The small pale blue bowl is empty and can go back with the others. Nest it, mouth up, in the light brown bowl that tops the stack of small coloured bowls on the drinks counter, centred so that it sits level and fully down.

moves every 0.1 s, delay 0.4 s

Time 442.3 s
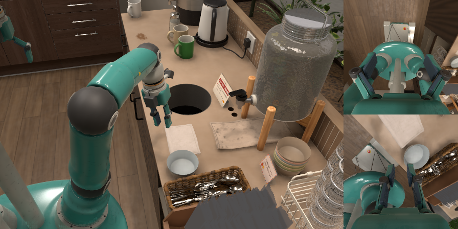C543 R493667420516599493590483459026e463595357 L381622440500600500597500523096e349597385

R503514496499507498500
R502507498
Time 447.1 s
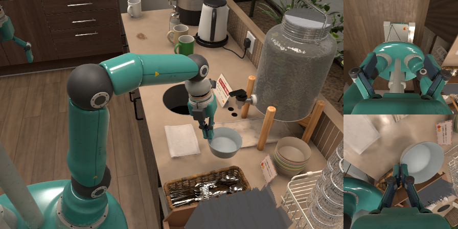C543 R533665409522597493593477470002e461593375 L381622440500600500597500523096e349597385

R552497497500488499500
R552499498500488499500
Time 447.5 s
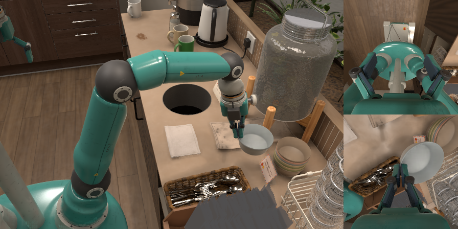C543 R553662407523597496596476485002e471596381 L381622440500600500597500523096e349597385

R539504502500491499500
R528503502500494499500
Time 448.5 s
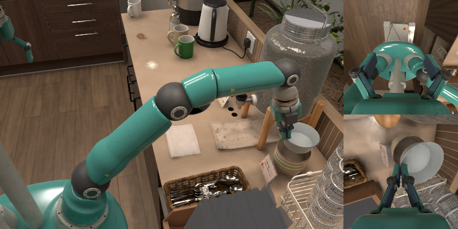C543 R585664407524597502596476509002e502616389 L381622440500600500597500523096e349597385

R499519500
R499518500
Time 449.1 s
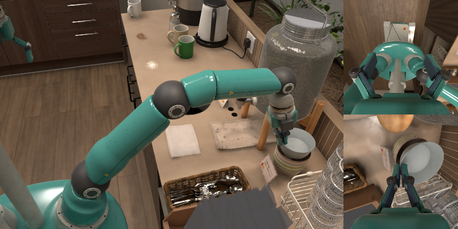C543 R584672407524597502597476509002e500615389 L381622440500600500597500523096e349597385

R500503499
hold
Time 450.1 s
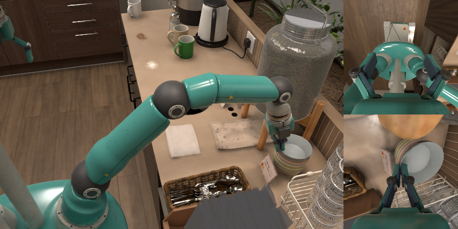C543 R584678407524597502596475509002e501615389 L381622440500600500597500523096e349597385

hold
R499496500
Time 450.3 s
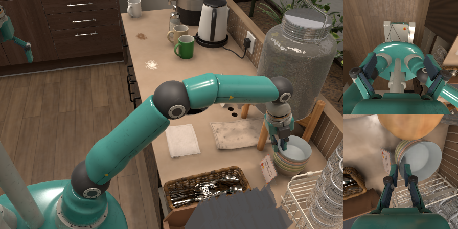C543 R584678407524597502596475509019e501615389 L381622440500600500597500523096e349597385

R498490499
R494481499500500500525
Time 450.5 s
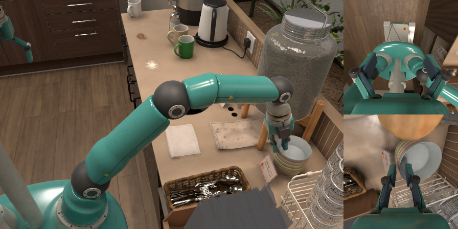C543 R584678407524597502596475509020e501615389 L381622440500600500597500523096e349597385

R488471499
R481464498500500500540
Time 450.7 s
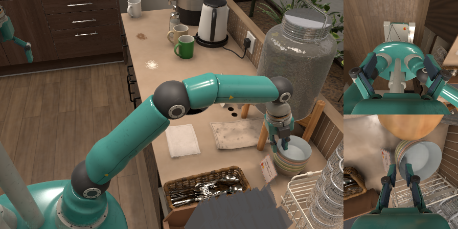C543 R584678407524597502597476509020e501615389 L381622440500600500597500523096e349597385

R475461497500500500540
R470463497500500500540
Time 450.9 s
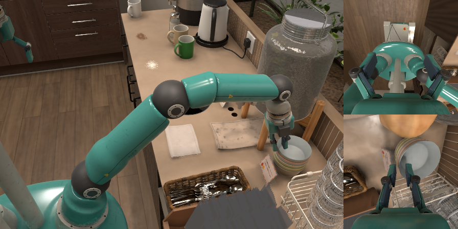C543 R584676407524597502596476509020e500614389 L381622440500600500597500523096e349597385

R467468497500500501540
R470476497500500501540
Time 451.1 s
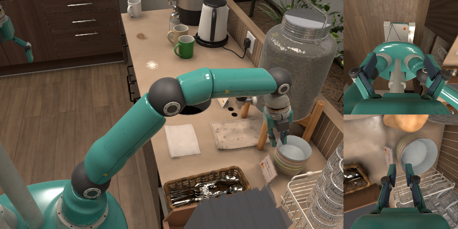C543 R579667407525597502596475509028e495610388 L381622440500600500597500523096e349597385

R478484498500500501528
R488491499
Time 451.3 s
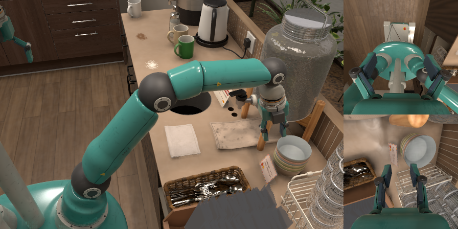C543 R575661406525597502596475509047e493608387 L381622440500600500597500523096e349597385

hold
R499499499500500500500
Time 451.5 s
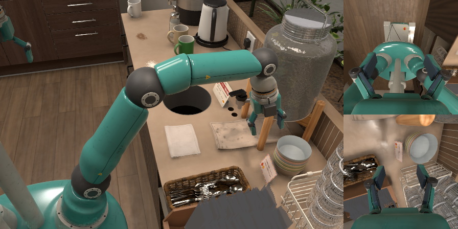C543 R568655405525597502596475509075e486603385 L381622440500600500597500523096e349597385

hold
R500499500
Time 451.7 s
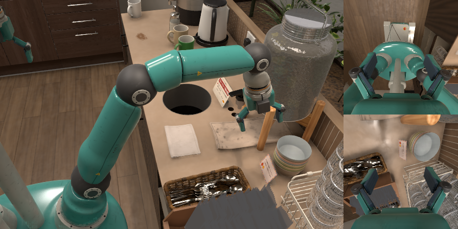C543 R564652405524597502597476509096e481600384 L381622440500600500597500523096e349597385

hold
hold
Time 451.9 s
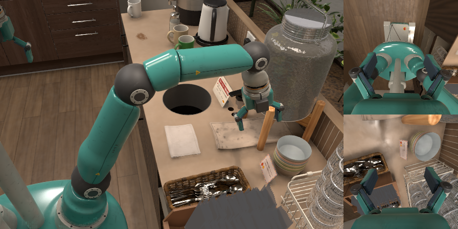C543 R563652405524597502597476509096e480600384 L381622440500600500597500523096e349597385

hold
hold
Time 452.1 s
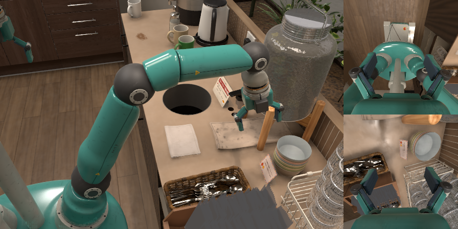C543 R563652405524597502596475509096e480600384 L381622440500600500597500523096e349597385

hold
hold
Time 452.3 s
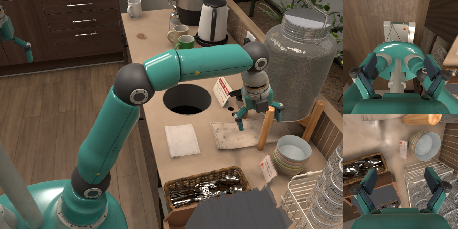C543 R563652405524597502597476509096e480600384 L381622440500600500597500523096e349597385

hold
hold
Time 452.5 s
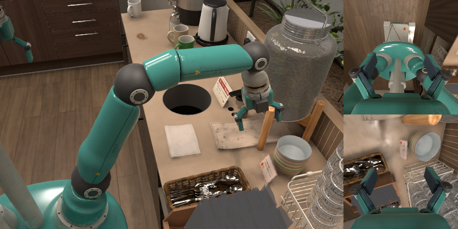C543 R563652405524597502597476509096e480600384 L381622440500600500597500523096e349597385

hold
hold
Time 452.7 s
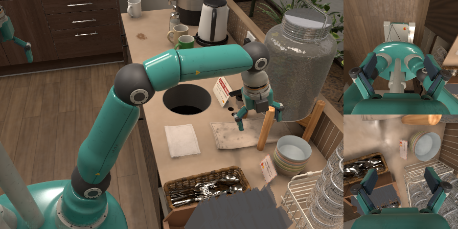C543 R563652405524597502597476509096e480600384 L381622440500600500597500523096e349597385

hold
hold
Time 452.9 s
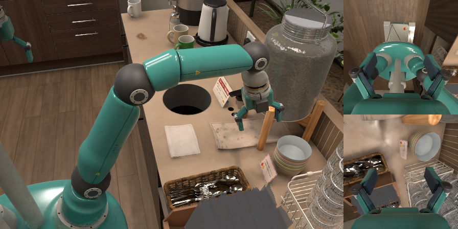C543 R563652405524597502597476509096e480600384 L381622440500600500597500523096e349597385

hold
hold
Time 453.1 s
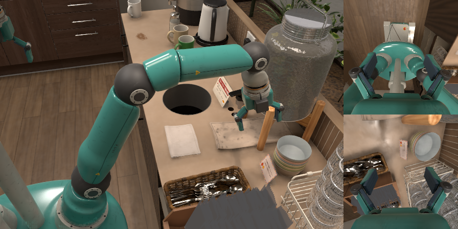C543 R563652405524597502597476509096e480600384 L381622440500600500597500523096e349597385

hold
hold
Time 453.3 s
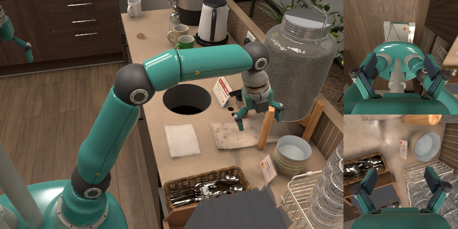C543 R563652405524597502597476509096e480600384 L381622440500600500597500523096e349597385

done
